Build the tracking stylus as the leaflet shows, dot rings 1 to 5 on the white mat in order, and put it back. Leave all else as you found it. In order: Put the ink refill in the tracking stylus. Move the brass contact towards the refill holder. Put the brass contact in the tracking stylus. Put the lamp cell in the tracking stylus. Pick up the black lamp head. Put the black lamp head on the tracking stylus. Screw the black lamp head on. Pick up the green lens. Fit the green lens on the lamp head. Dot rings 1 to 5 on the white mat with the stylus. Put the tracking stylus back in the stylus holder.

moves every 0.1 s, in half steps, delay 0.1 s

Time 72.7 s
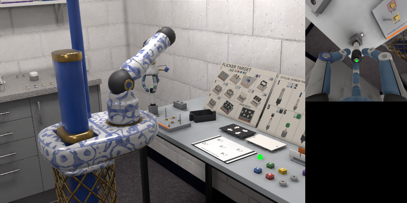C516 R497629763500600500446500416032t500476646i521512646m479512647e515545688

R500500500500424500500t500503501i496498500m504498500
R500500500500460500500t500503501i496498500m504497500
R498500501500484500500t500504500i499499500m501500500
R500500500500494500500t500501499i499499499m502499499
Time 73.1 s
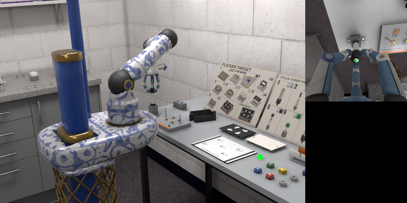C516 R497629763500600500491500400024t500480647i517510647m482509647e518548687

R500500500500512500500t500505497i493495496m509496496
R500500500500532500500t500510495i486491493m515492492
R500500500500568500500t500513494i483490491m517491491e492490501
R500498500500600500500
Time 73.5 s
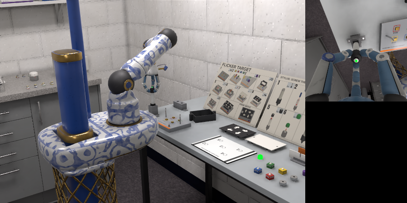C516 R497629763500600500476500403022t500481646i517509646m484509646e517547687

R500498500500614500500
R500500500499616498500e482480503
R498498501499618498500
R501498502500618500500
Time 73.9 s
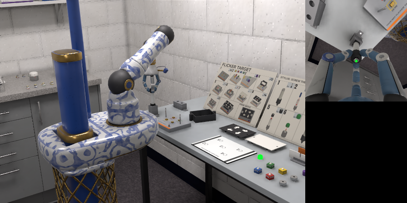C516 R497629764500600500413500450021t500481646i517509646m484509646e514543688

R501500502500616500500
R503498501499616498500
R501498502499618498500
R500500500500618500500e477482502
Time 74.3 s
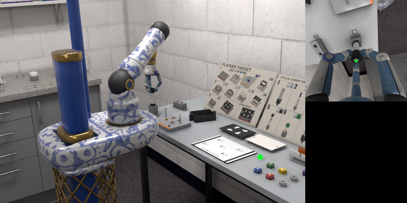C516 R497629764500600499405500532021t500481646i517509646m484509646e509539689

R500500500502618499500
R502500499499616498500
R502500499499616498500
R502500499500618500500e475486503
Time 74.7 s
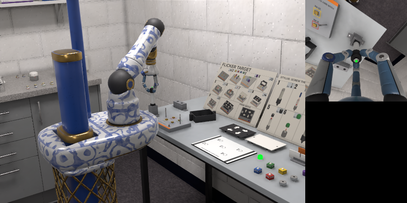C516 R497629764500600500461500592021t500481646i517509646m485509646e503535689

R502500499502618499500
R502500499499616498500i483492492m515491492
R500500500499616498500
R500500500500618500500
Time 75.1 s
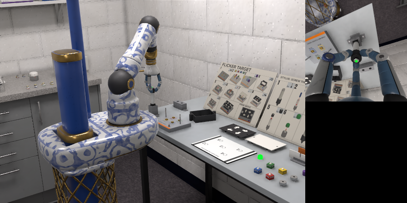C516 R497629764500600500543500590021t500481646i517509646m484509646e497532690

R501500497500618500500e475490503
R501500497499618498500
R500500500499616498500
R499500498499616498500
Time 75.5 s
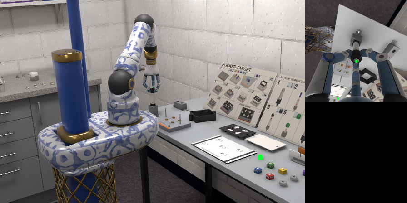C516 R497629764500600500596500527021t500481646i516509646m484509646e491530691

R499500498499616498500
R499500498499618498500
R500500500499618498500e475496503
R500500500499618498500
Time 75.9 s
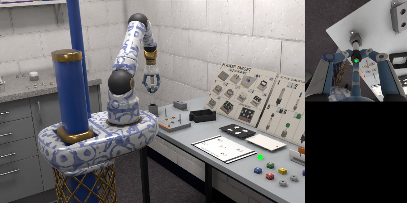C516 R497629763500600500584500446021t500481646i516510646m484509646e485528693

R500500500499616498500
R497500499499608498500
R500500500500570500500
R500500500500528500500
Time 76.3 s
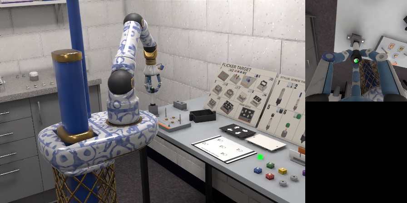C516 R497629763500600500521500402021t500481646i516510646m484509646e479528694

hold
hold
R500500500500502500500t500509497i487494494m512493494
R500500500500504500500t500503499i495498498m504498498
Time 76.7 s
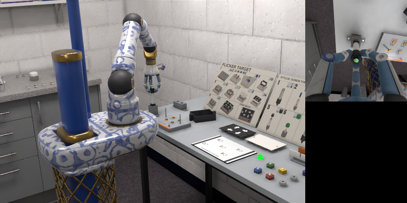C516 R497629763500600500515500401021t500481646i516510646m484509646e478528694

R500500500500496500500t500499500i501500500m499500500
R502500499500478500500i501501500m499501500
R502500499500440500500t500498500i501501500m499501500
R500500500500406500500t500498500i502501500m499501500
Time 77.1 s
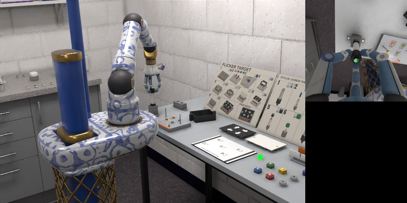C516 R497629763500600500525500403025t500480646i518511646m482510647e479528694

R502500499501388502500t500496500i503501500m497502500
R502500499501384502500t500498500m498501500
R500500500501382502500i502501500m498502500
R500500500501382502500t500499500e535504491
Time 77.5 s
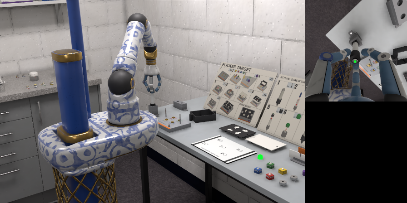C516 R497629763500600500587500451031t500476646i520512646m480511647e484528693

R500500500501382502500m499501500
R503498501501382502500i501500500
R501498502500382500500t500499500m499500500
R500500500500384500500
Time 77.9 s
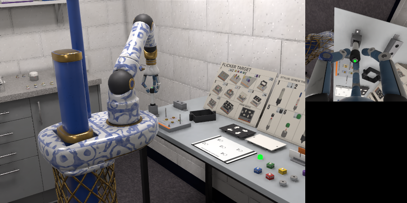C516 R497629764500600500594500533033t500475646i521512646m479512647e490529691

R500500500501384502500
R498500501501382502500e536514493
R498500501501382502500
R500500500500382500500
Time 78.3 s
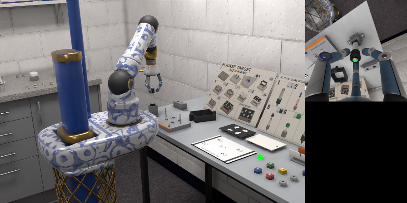C516 R497629764500600500537500593034t500475646i522512647m478512647e496531690

R500498500500384500500
R500500500498384501500
R500500500498384501500
R498500501501382502500
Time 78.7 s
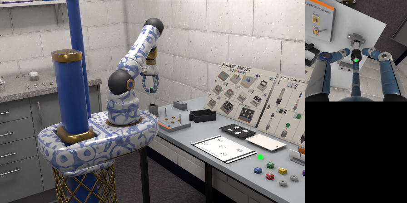C516 R497629764500600500456500590034t500475646i522512647m478512647e502534689

R497500499501382502500e533520496
R499500498500384500500
R500500500500384500500
R500500500500382500500
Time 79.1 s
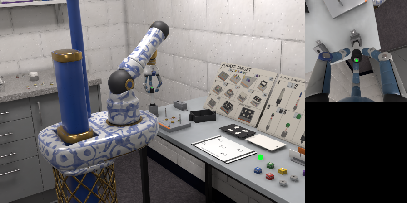C516 R497629764500600500403500526034t500475646i522512647m478512647e508538688

R499500498500382500500
R499500498501382502500e526526496
R501500497501384502500
R502500499500384500500t500502500i498499500m503499500
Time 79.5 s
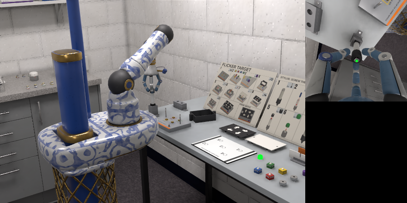C516 R497629764500600500417500444034t500475646i522512647m478512647e513543688

R500500500500382500500t500504500i496498500m505498500
R498500501500390500500t500504500i496498500e519526499
R502500499500424500500t500504500i496498500m505497500
R502498499500460500500t500504500i496498500m505497500
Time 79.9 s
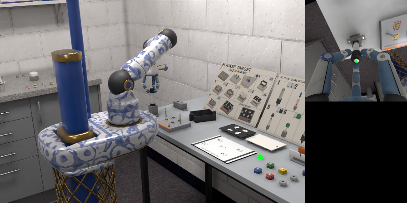C516 R497629764500600500482500402026t500479646i518511647m482511647e517548688

R499498498500482500500t500502500i496497500m501499500
R499500498t500506497i492495496m509495495
R500500500500512500500t500513494i484490490m518490489
R498500501500534500500t500515493i482489489m521489488
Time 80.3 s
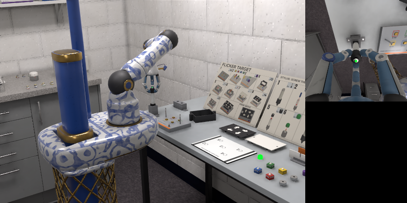C516 R497629763500600500493500400022t500480646i516510647m483509647e518549687

R498500501500566500500m519490489
R500500500500592500500t500515493i481489489m520490488
R500498500500606500500t500517491i479488486m522488486e485480501
R500498500500610500500t500519490i476487484m524486484
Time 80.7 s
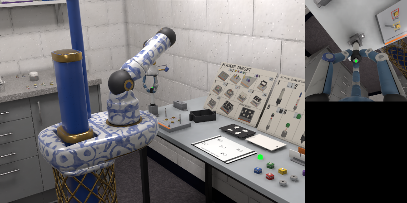C516 R497629764500600500444500417021t500481646i516509646m484509646e516546688

R500500500499610498500t500520489i475486483m525486483
R500500500499610498500
R501498502500610500500t500519490e482482503
R501498502500610500500
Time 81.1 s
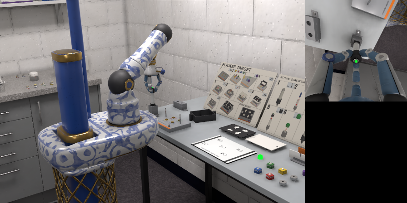C516 R497629764500600500402500481021t500482646i516509646m485509646e512541688

R501498502500610500500
R500498500499608498500
R502500499499608498500
R502500499502610499500e479486501
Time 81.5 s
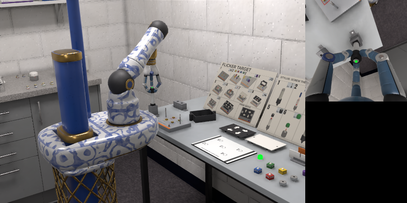C516 R497629764500600499417500556021t500482646i516509646m485509646e507538689

R502498499502610499500
R502498499500610500500
R500500500500610500500i474488483m524484483
R502500499499610498500
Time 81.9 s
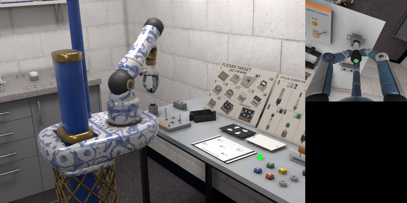C516 R497629764500600500482500598021t500482646i517508646m486510646e502534689

R502500499499610498500
R502500499500610500500
R502500499500610500500t500517492i475491486m520484486
R502500499499608498500t500518491i473491485m521483485e478490504
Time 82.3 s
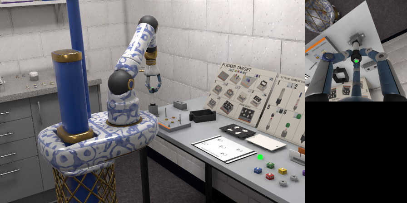C516 R497629764500600500558500582021t500482646i517507646m486510646e496531690

R500500500499610498500t500516492i475493486m518484487
R502500499501610497500t500513494i478495489m515486490
R500500500501610497500t500514493i477495488m516485489
R500500500499610498500
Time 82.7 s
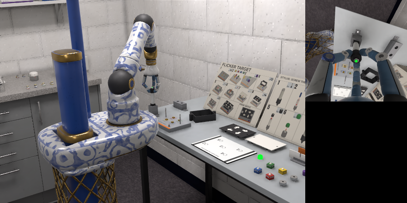C516 R497629763500600500599500517021t500481646i518507646m486510646e491529691

R500500500500610500500t500517492i474494486m518483487
R502500499500604500500t500519490i471493484m519481485
R502500499499568498500t500520490i470493483m520480484
Rm519479484
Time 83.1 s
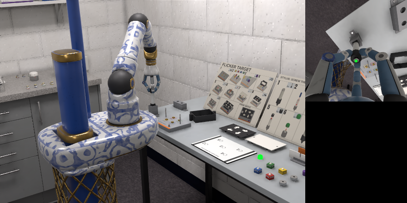C516 R497629763500600500584500446021t500481646i518506646m487511646e485528693

Ri469494483
hold
Rt500515493i477492488m516486489
Rt500505498i491499497m505494497
Rt500499500i500501500m499500500
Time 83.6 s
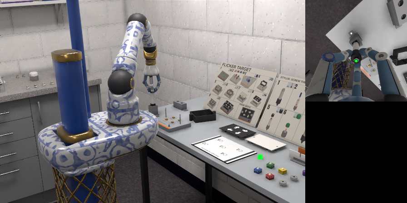C516 R497629763500600500582500442021t500481646i519506646m488512646e484528693

Rt500499500i500501500
R500500500t500498500i501501500m498500500
Rt500498500i501502500m498500500
Rt500496500i503503500m494502500
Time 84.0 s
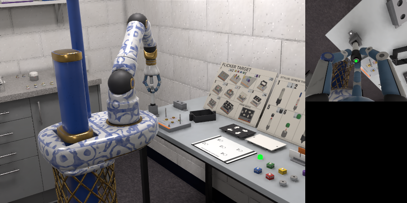C516 R497629763500600500582500442026t500478646i520507647m486513646e484528693

Rt500496500i502504500m493501500
Ri502504500m494500500
Rt500499500
Ri500502500
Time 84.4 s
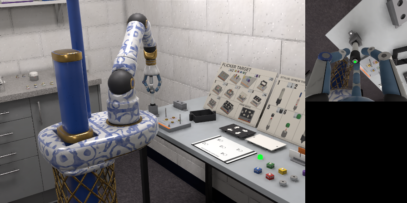C516 R497629763500600500582500442035t500474646i523511646m479514646e484528693

hold
R500494500i499501500
R500476500t500503499i495498498m504497498
R501454497t500501500i499500500m500499500
R505428492506502500500t500504499i495497498m504497499
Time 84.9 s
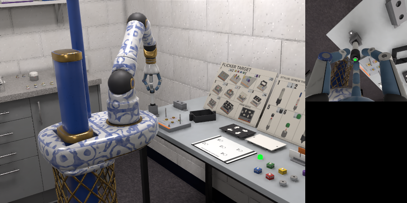C516 R497626763500600500582500442032t500475646i520512646m480512645e483527692

R511412483512504498500t500508497i490494496m509494496
R523406464523506493500t500499501i502501501m499501501
R533412447535508491500
R543424433544508486500
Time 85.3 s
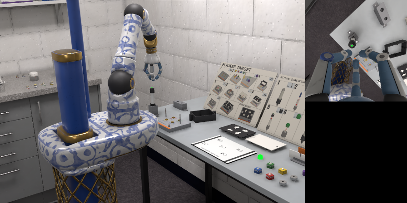C516 R501608759504599513580504440025t500478646i517510645m483510645e481517681

R550436423545508483500
R554446418542508482500
R557454414537510480500m499500500
R559464412527512481500
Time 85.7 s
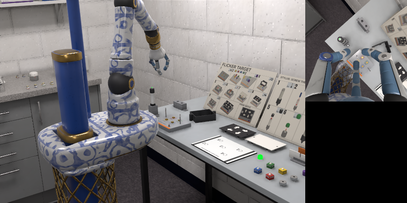C516 R511595743518589542577514438033t500475647i521512647m479513646e474503653

R561468413515512484500
R565474411504514488500
R565478411496514491500
R565482411493516492500
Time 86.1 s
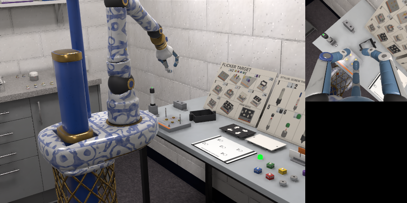C516 R524589725531581549573512433034t500475647i521512647m478512646e466500635

R566486409491516493500
R566490409491516493500
R566492409491516493500
R567496411491518493500
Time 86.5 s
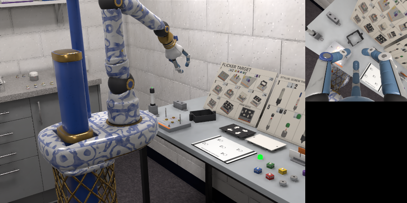C516 R538586705540582541566506425034t500475647i521512647m478512646e461500627

R569498410489518493500
R569504410489518493500
R568506408489518493500
R566510409487516494500
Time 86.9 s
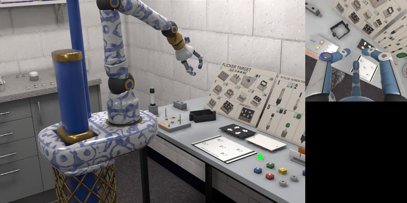C516 R552586686549582531556498417034t500475647i521512647m478512646e460500625

R569512410488516496500
R569516410488518496500
R569518410490518495500
R567522411490518495500
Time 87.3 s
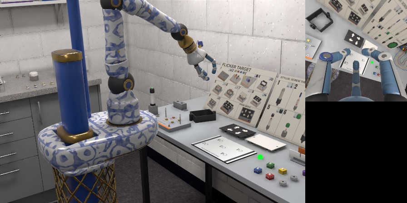C516 R565588667554582519546490412034t500475647i521512647m478512646e463500628

R567528411490516497500
R568532413491516499500
R568536413491516499500
R568540413491514499500
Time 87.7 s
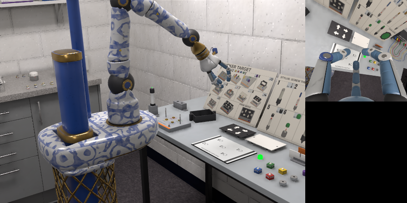C516 R578594648557582509536485408034t500475647i521512647m478512646e472500633

R566544413493514498500
R563550418494514500500
R562556421495514504500
R559564424495512515500
